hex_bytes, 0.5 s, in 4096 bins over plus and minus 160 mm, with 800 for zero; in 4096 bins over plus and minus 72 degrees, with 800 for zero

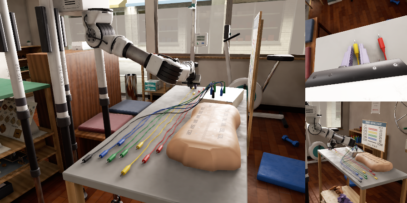R 253 334 1381, 28 67 69, 93 1 -38, 19. Base. Camera 1130, -1 30 96, 100 3 0

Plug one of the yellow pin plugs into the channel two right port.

8018008008027F8800FFF800800800
